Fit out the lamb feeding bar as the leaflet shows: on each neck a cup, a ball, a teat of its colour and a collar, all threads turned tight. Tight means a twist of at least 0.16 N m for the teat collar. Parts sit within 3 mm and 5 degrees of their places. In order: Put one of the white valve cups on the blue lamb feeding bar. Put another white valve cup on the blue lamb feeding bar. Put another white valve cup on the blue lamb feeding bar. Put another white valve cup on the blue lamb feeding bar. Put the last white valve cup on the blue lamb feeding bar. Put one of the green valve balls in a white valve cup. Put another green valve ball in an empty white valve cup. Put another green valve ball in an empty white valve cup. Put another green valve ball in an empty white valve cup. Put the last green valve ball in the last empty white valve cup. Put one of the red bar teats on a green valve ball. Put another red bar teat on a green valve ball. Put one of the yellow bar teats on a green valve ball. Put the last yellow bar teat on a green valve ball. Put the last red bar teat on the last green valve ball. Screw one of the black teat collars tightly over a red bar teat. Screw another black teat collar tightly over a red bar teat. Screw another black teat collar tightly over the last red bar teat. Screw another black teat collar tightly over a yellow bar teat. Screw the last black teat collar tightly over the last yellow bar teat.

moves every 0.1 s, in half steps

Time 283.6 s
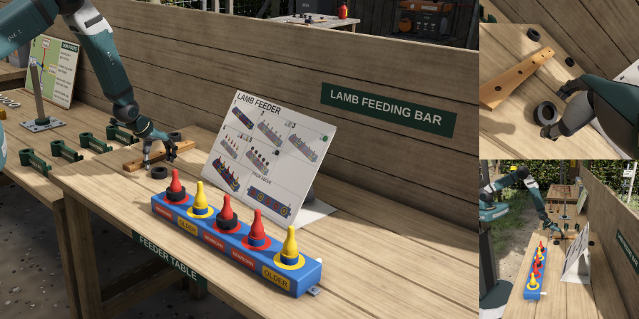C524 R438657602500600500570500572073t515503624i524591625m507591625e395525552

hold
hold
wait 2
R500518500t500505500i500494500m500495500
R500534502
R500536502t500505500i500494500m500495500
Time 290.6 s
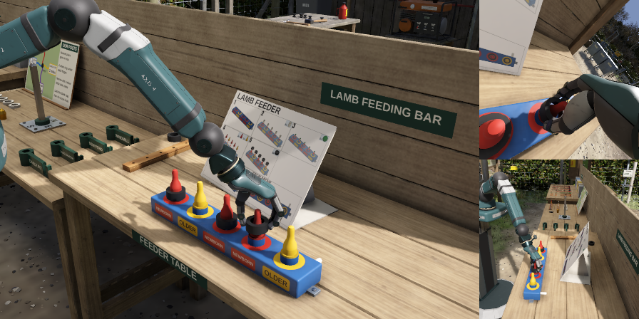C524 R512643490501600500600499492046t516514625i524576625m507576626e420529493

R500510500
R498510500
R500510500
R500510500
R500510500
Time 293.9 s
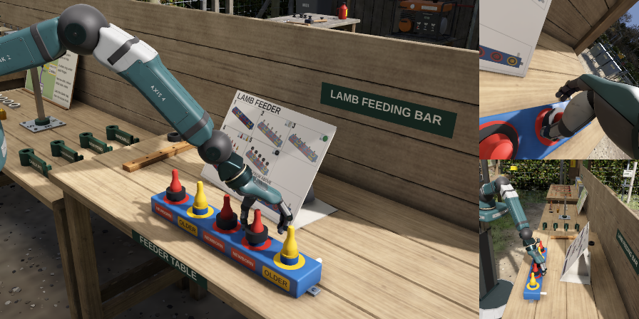C524 R517649495500600500600500495067t517504624i523585625m507586625e423537495

R464500517t501509500
R445500513t499504500
R451498508500498498500t498499500
R479500493500502500500t498497500
R507502475500504502500m499498500
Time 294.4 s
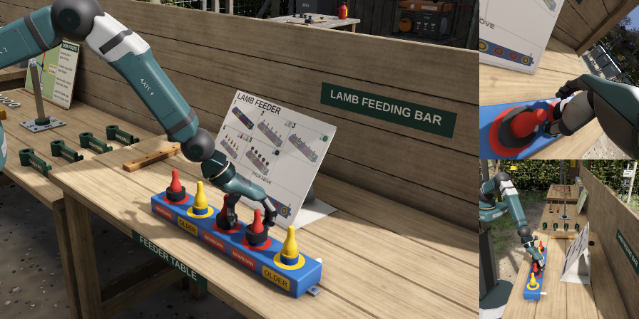C524 R508649497501600500600499496062t516510624i523585625m508589625e420530496

R511502462500506502500m498495500
R505502455500508500500m498495500
R496502452500508500500m499494500
R488502455500508500500
R477502461500508500500
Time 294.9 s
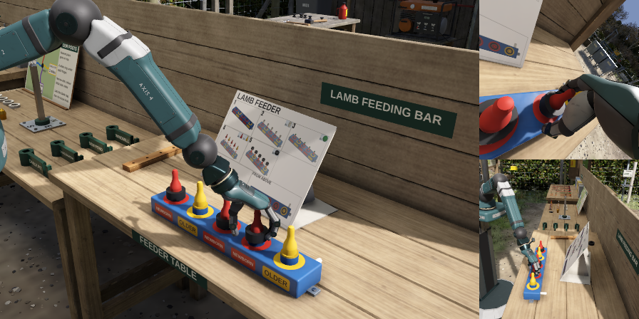C524 R509649487501600500600499490063t516508624i524589625m506584625e421531492

R476500467500506502500i499495501m500501500
R502500480
R535502490i500493501
R556502499m500501500
R555502507500498500500i501500500
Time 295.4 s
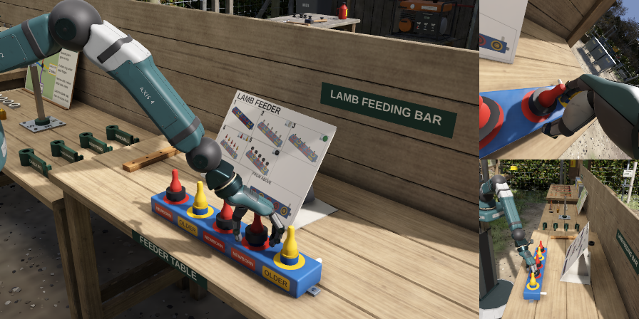C524 R511650482500600500599500488061t516508624i523584626m506585625e422534490

R525500521500496498500i500502499
R494498533500494498500
R489498544500494498500i500501500
R500500546500494500500t504503501
R515500542500494500500t505504501
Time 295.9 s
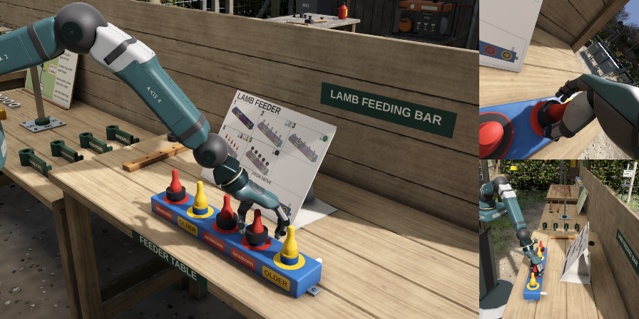C524 R515650491500600500600500493066t513504624i524586625m506585625e423535494

R521500536500494500500t505506501
R497500525t503508501
R464500517500498500500t501508500
R445498513t499503500
R451498508t498499500
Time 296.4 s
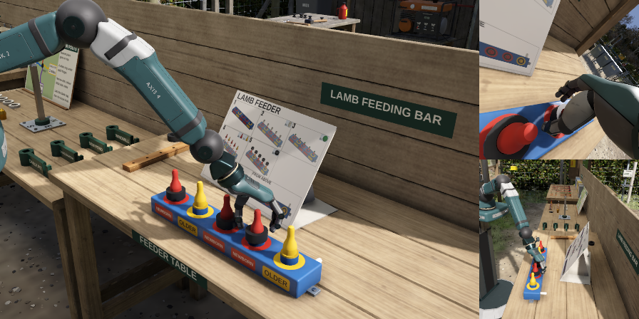C524 R510650497500600500600500496059t517511625i524585626m506585625e422532497

R479502493500502500500t498497500
R505504475500504500500
R511502460500506500500
R504502453500508502500m499495500
R496502452500508502500
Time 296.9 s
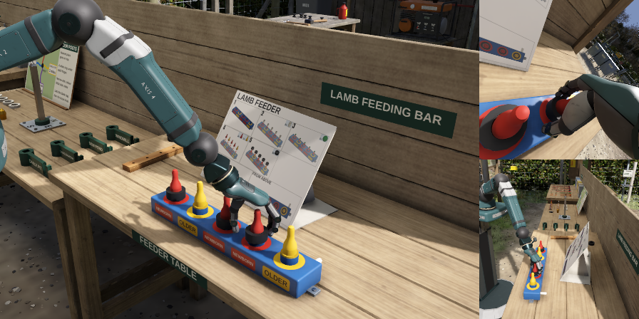C524 R509650491501600500600499493064t515508625i524586626m507588625e421532494

R488502455500508500500m499494500
R477502461500508500500
R476502467i499495500m500501500
R502502480i499493500
R531500490i499493500
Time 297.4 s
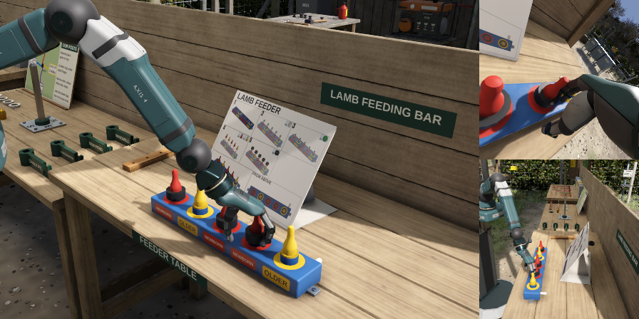C524 R507650483501600500599499488062t515508625i524587625m506584625e420531490

R532500496
Ri500501500
hold
hold
R525500503
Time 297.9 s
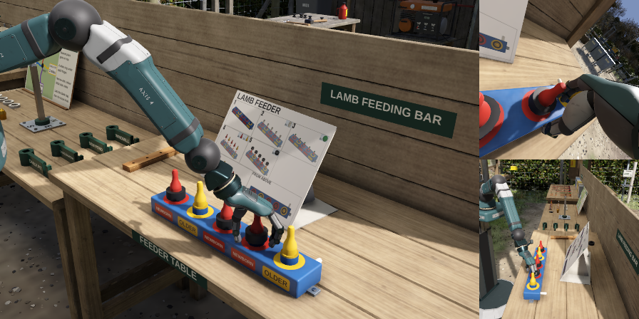C524 R511650482501600500599499488062t515508625i523585625m506585625e421533490

R545500509500498500500
R527500521500496500500
R496500535500494500500
R489498544500494498500
R500500546500494498500t505503500
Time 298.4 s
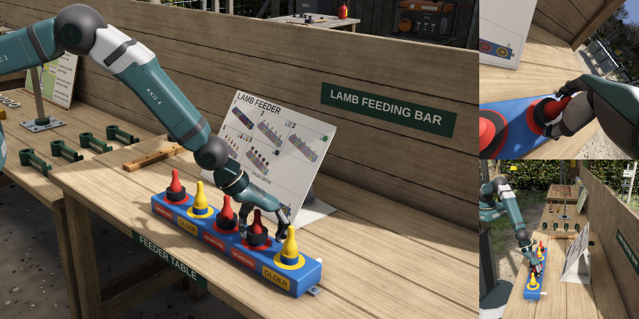C524 R514650488500600500600500492065t512505624i523585625m506585625e423536493

R515500542500494500500t505504500
R521500536500494500500t505506500
R495500525t503508500
R464500517500498500500t501508500
R447498513t499503500
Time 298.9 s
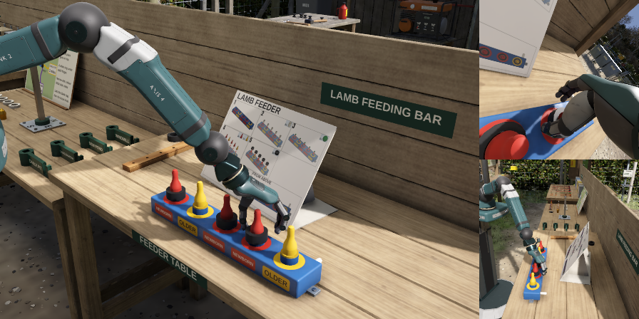C524 R513650496501600500600499496060t518510624i523585625m506585625e423535496

R451498508t498499500
R479502493t498498500
R505502475500504502500
R511502460500508500500
R503502455500508500500t499499500m499495499
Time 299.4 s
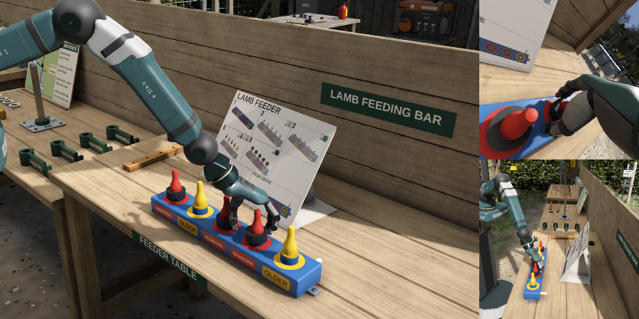C524 R509650494501600500600499494063t516509624i523585625m507589626e421532495

R496502454500508500500m499494499
R488502455500508502500i500499500m499494499
R479500458500508502500m499495500
R476500467500506500500i500495500m500499500
R502500480i500493500m500502500
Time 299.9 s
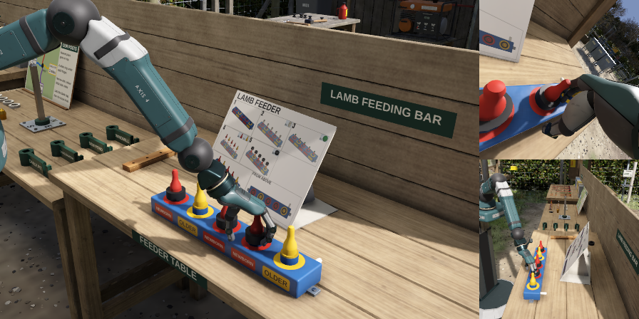C524 R506650483501600500599499488063t515508624i524590625m506583625e420530490

R535500490i500492500
R556502499
R555502507500498500500i500501500
R525500521500496500500
R494498533500494500500
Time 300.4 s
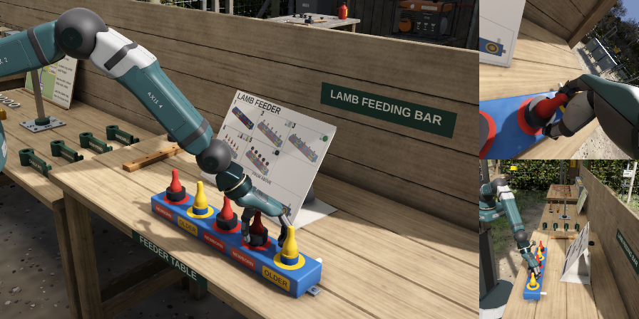C524 R516651484500600500599500489063t513506624i524584625m506585625e423537491

R491498543500492498500
R500500546500492498500t505503501m500501501
R515500542500494500500
R521500536500494500500t505506500
R495500525t503508500
